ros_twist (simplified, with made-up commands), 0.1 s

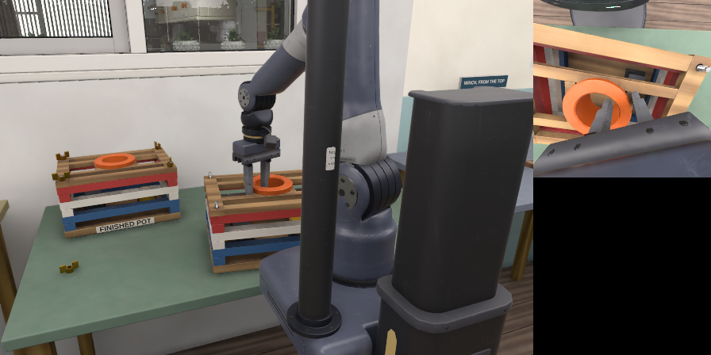R 344 111 181, 1 1 -100, -32 95 0, 37. Base. Camera -546 417 549, 88 -33 -34, -35 -94 0

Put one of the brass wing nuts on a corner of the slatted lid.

twist: {linear: {x: 0.013, y: -0.003, z: 0.085}, angular: {x: 0.00, y: 0.00, z: 0.00}}
gripper: {position: 0.037}
cmd_vel: {linear: {x: 0.000, y: 0.000}, angular: {z: 0.00}}
